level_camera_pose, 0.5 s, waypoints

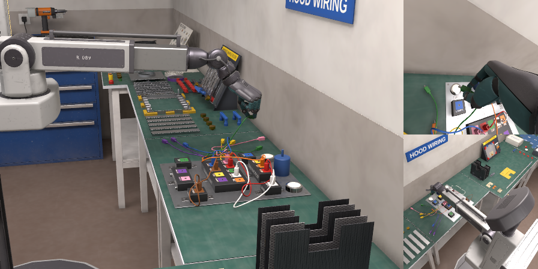R 171 508 1682, 6 99 16, 93 0 -38, 0, tips 17 36 122, 16 60 122, 7 32 73, -8 29 66, -17 31 58. Base. Camera 678, 0 33 95, 100 0 0
R543627670506599516593500462000t500500500i500500500m500500500r500500500l500500500 B500500500

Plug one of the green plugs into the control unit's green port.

R537621658502599485599500512000t500509497i501494499r500500498l501500501
